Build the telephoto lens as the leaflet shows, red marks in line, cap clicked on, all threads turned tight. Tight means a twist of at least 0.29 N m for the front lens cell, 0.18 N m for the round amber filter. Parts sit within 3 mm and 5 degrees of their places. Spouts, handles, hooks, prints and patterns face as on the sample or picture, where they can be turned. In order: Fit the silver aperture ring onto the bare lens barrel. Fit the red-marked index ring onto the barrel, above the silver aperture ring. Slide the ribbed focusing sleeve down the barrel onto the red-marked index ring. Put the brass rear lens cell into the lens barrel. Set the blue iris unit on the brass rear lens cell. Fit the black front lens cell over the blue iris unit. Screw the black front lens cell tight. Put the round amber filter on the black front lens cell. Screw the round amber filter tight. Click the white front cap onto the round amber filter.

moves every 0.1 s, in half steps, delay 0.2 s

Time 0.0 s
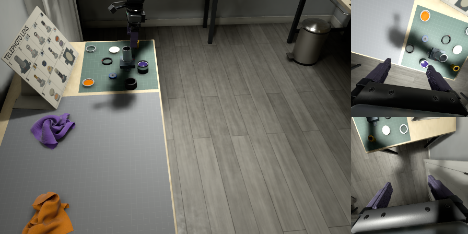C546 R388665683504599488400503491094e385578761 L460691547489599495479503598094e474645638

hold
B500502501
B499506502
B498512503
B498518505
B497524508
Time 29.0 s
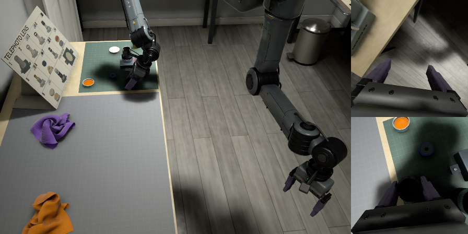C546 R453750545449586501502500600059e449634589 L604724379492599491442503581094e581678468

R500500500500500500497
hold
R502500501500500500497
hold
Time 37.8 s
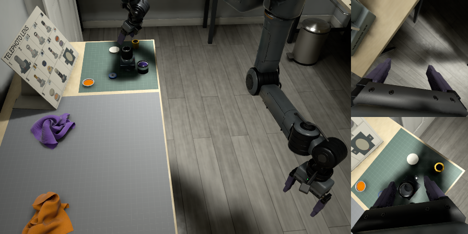C546 R446719598461588526557500582073e464614640 L604724379492599491442503581094e581677468

R521546588503498503500
R516560582501498503500
R512566572501496503500
R510564556501496503500
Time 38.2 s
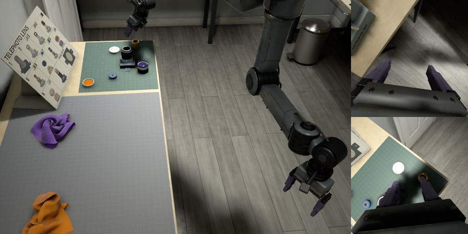C546 R450725617459587528556500583055e476603652 L604724379492599491442503581094e581677468

R508550533501498503500
R505534515
R502518505
hold
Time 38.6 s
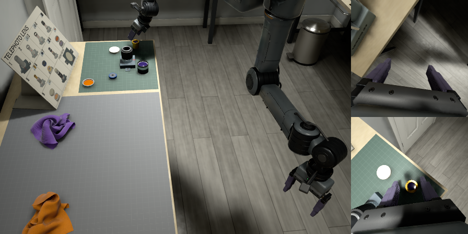C546 R452736627457586528554500584055e476607652 L604724379492599491442503581094e581677468

hold
hold
R501510498
R500518500
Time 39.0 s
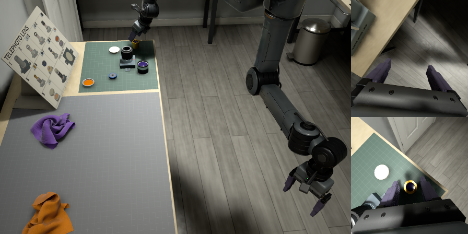C546 R452738628457586528554500584055e476609651 L604724379492599491442503581094e581677468

R500522500
R500520500500500500460e486516486
R500514500500500500460
R498506499500500500460
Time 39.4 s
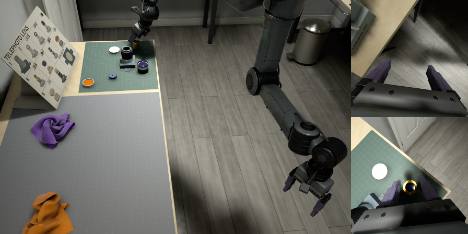C546 R452742628457586528554500584055e475611650 L604724379492599491442503581094e581677468

R502502501500500500500
hold
R500500500500500500460
R500500500500500500490
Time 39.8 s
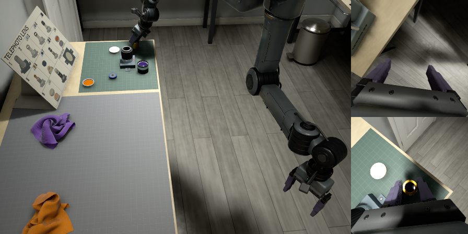C546 R452744628457586528554500584039e473613648 L604724379492599491442503581094e581678468

R500500500500500500490
R500500500500500500490
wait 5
R499488497500496500500
R499470493500492500500
R495448481500486500500
R490428466500480500500
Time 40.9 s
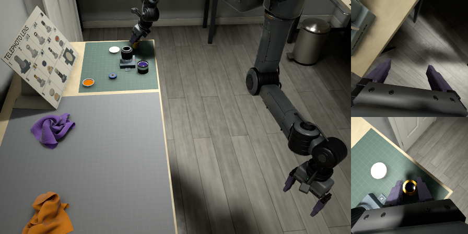C546 R452743628457586527554500584038e474612649 L604724379492599491442503581094e581678468

R488422445500476500500
R484426427500472500500
R482436415500472500500
R480444410499472502500
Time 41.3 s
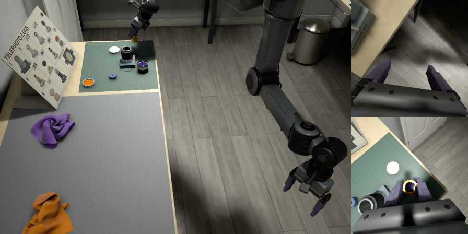C546 R450728620453586521540500592038e479603654 L604724379492599491442503581094e581678468

R480458406499472502500
R479472407500476500500
R485496429500482500500
R491518458500488500500
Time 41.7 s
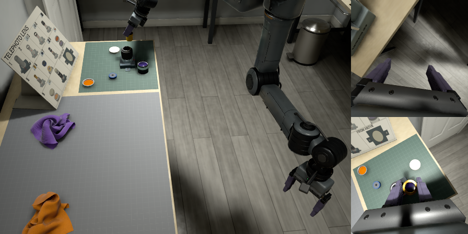C546 R447717603450586511522500598038e479600654 L604724379492599491442503581094e581678468

R499524482
R500516496500498500500
R499508502
hold
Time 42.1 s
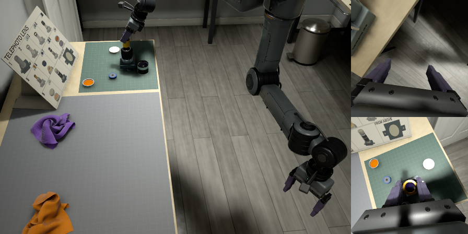C546 R445718589449586505510500600038e474606650 L604724379492599491442503581094e581678468

hold
hold
R500506500498500499500
R500512500
R500512500
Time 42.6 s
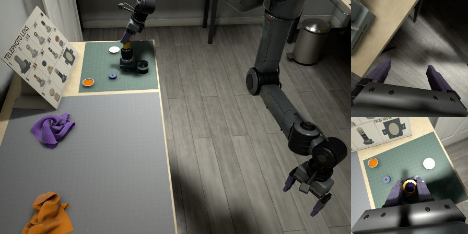C546 R445719589449586505509500600038e473606650 L604724379492599491442503581094e581678468

R500514500
R500522500
R502528501
R502526501
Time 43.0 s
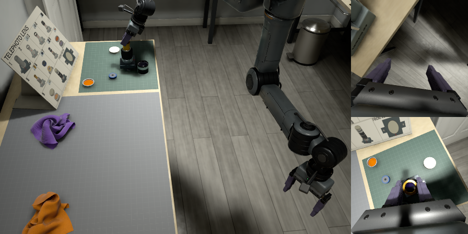C546 R444722589449586504509501600038e473608649 L604724379492599491442503581094e581678468

R500520500
R500510500
hold
hold
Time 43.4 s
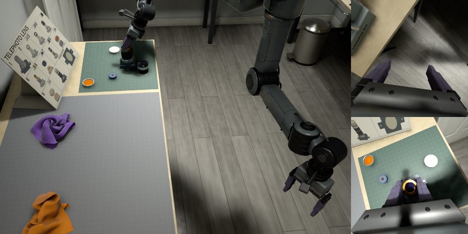C546 R445727590449586504509501600038e471612647 L604724379492599491442503581094e581678468

R500500500500500500517
hold
hold
hold
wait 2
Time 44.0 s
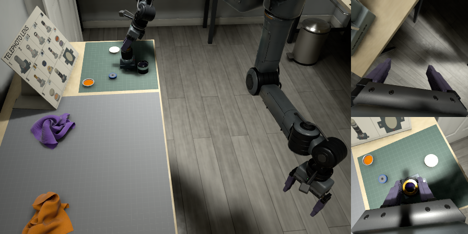C546 R445728589449586504509500600051e471612646 L604724379492599491442503581094e581678468

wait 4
R498488499501498498500
R496476494501494498500
R485470472500490500500
R475476449500486500500
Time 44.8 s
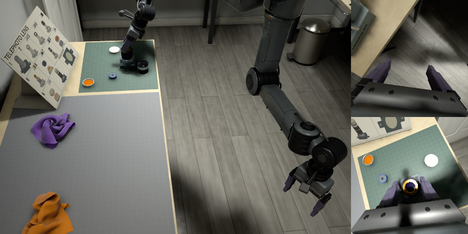C546 R445727589450586504509500600055e471611647 L604724379492599491442503581094e581678468

R464502429500482500500e465520464
R460534423500480500500e453538445
R462554424500480500500
R466564430500480500500
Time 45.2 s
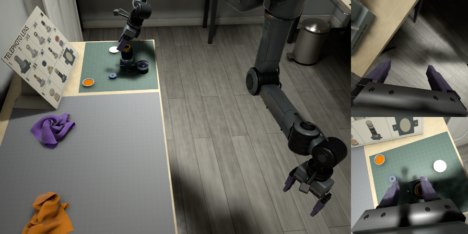C546 R441722582449586500500500600055e468612644 L604724379492599491442503581094e581678468

R472566441499480502500
R478560452499484502500
R486546471500488500500
R494530487500492500500
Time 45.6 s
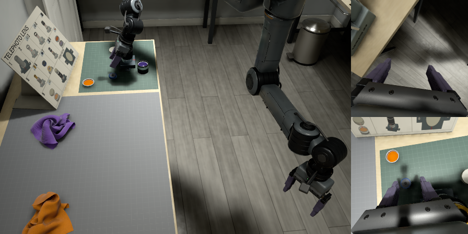C546 R431736564450586491483500598055e460623630 L604724379492599491442503581094e581677468

R499514497
R500504500
hold
hold
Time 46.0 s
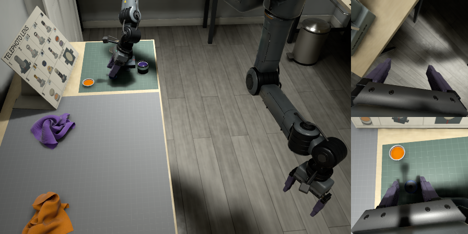C546 R430744559450586488476500597055e458627624 L604724379492599491442503581094e581677468

hold
hold
R500510500
R500520500
R500522500
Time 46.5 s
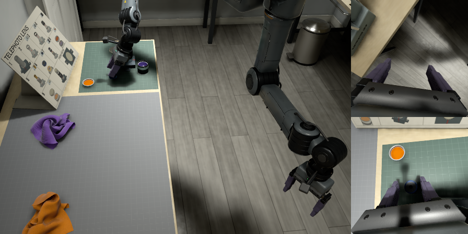C546 R429744559450586488477500597055e458627625 L604724379492599491442503581094e581677468

R500520500500500500460
R502514501500500500460
R500506500500500500460
R500502500
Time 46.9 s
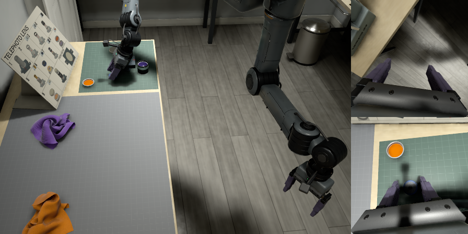C546 R430749559450586488476500597055e458630622 L604724379492599491442503581094e581677468

R500500500500500500460
hold
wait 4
R500490500500504500500
R501474503500510500500
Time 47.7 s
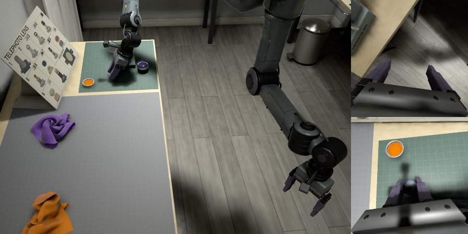C546 R430749560450586488476500597037e459631622 L604724379492599491442503581094e581677468

R504454512500518500500
R508436523500526500500
R514428534500530500500e507466535
R520428542500532500500
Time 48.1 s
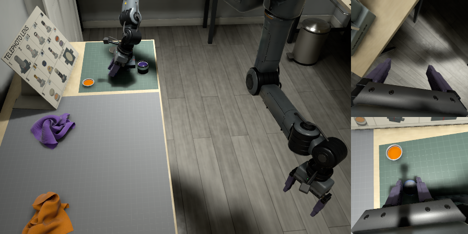C546 R430743561449586492484500599037e459628625 L604724379492599491442503581094e581677468

R523432550502534501500
R529438557502534501500
R532444560500534500500
R533450567501534498500
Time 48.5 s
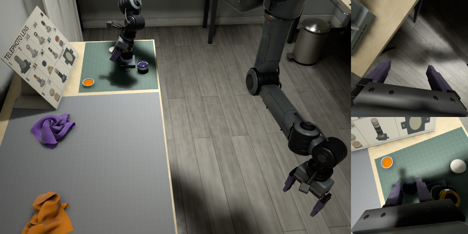C546 R433729568449586502505501600037e462621634 L604724379492599491442503581094e581678468

R534466570503532499500
R535488568502530501500
R524514546500524500500
R511530522501514498500
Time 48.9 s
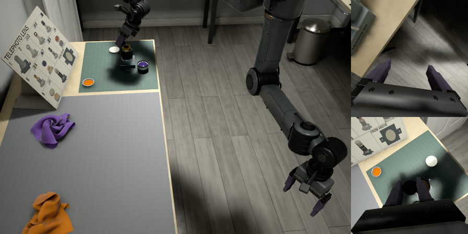C546 R441716584451586517533500594037e466617640 L604724379492599491442503581094e581678468

R504528506501506498500
R502518501
hold
R500502500
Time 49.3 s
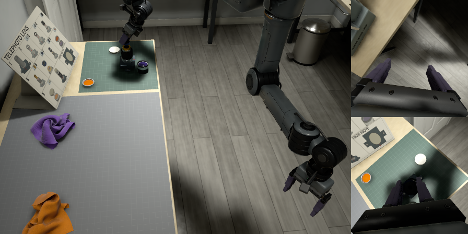C546 R445721590454586523544500590037e467618641 L604724379492599491442503581094e581678468

hold
hold
R502506501
R503512499498502499500
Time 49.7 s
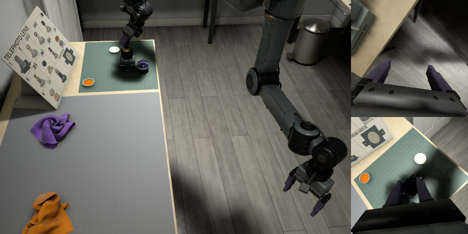C546 R445722590454586523544500590037e467618640 L604724379492599491442503581094e581678468

R501512498
R500510500
R500510500
R500508500
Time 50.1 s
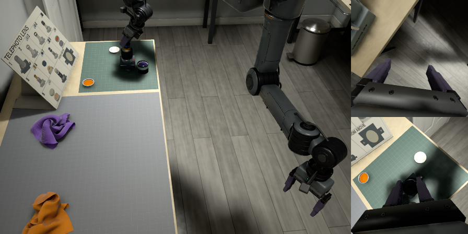C546 R445724590454586522545501589037e467619640 L604724379492599491442503581094e581678468

hold
hold
R500500500501500498518
hold
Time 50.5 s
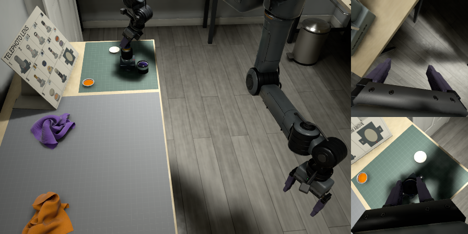C546 R445725590455586523545500589037e467619640 L604724379492599491442503581094e581678468

hold
hold
hold
hold
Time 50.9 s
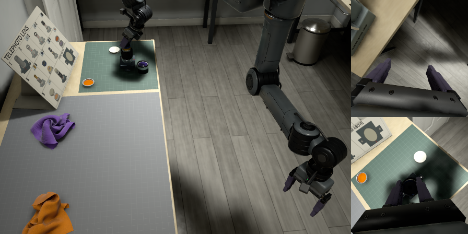C546 R445725590455586523545500589037e467620640 L604724379492599491442503581094e581678468

hold
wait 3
R507492494498496495500
R518486488498490488500
R532492479497486480500
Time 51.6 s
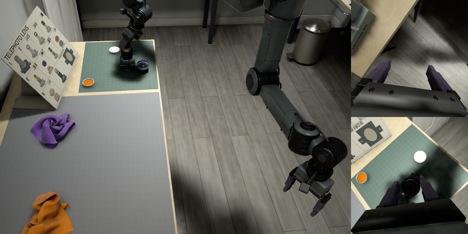C546 R445725590455586523545500589055e467619640 L604724379492599491442503581094e581678468

R545502469495482474516
R549510464494480472500
R551518464494480472500
R548526467493480474500e493508486
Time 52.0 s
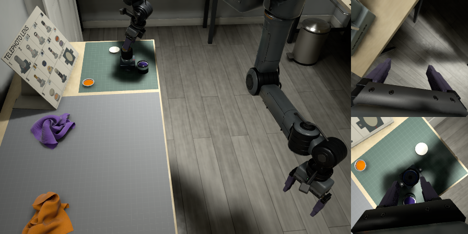C546 R452724586466593516535496594055e467618640 L604724379492599491442503581094e581678468

R544532470492478473500
R537538472491478475500
R535544477491480475500
R523538486491484479500
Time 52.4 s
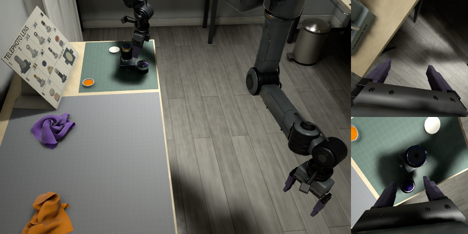C546 R462729578484598508518495598071e465620638 L604724379492599491441503581094e581677468

R509528493493488486500
R503516499
hold
hold
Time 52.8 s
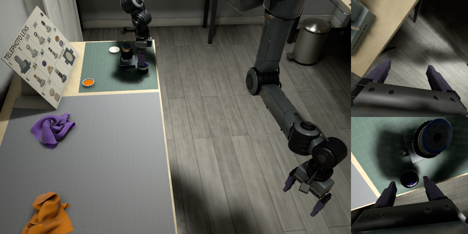C546 R468737575499600500505500600071e465623636 L604724379492599491442503581094e581677468

hold
hold
hold
R500508500
R500516500
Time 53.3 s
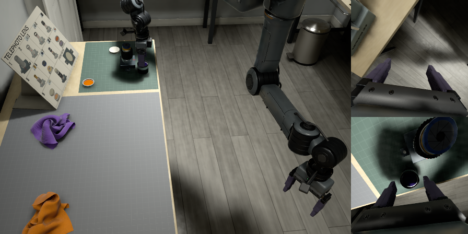C546 R468738575500600500505500600071e465623636 L604724379492599491442503581094e581677468

R502526501
R500532500
R500528500
R500520500501500498460
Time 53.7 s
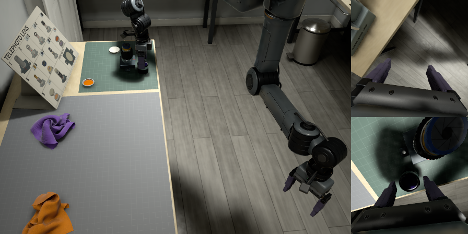C546 R468742575500600500505500600071e465625635 L604724379492599491442503581094e581677468

R500512500500500500460
R500504500500500500460
R499502502500500500460
R498500499500500500460
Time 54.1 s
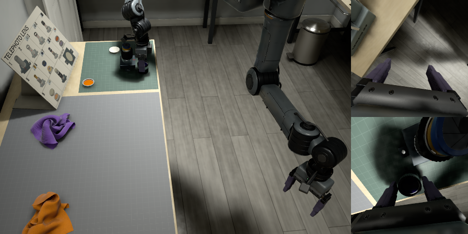C546 R468746575500600500505500600059e465628633 L604724379492599491442503581094e581677468

R498500499500500500490
R498500499500500500490
R500500500500500500490
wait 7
R500488500500490500500
R500472500500476500500
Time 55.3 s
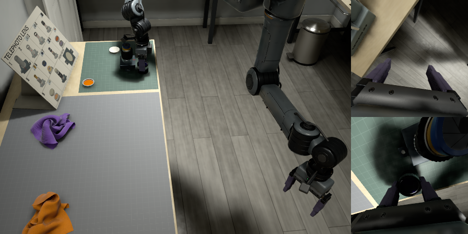C546 R468746575500600500505500600055e465628633 L604724379492599491442503581094e581677468

R497448501500456500500
R497424501500436500500
R495408502498424499500
R494402504500416500500
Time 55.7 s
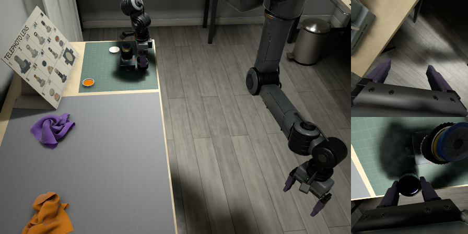C546 R468740575500600500486500599055e465624635 L604724379492599491442503581094e581677468

R490400509500414500500
R485402509501414498500
R476406516501414498500
R465414523500414500500
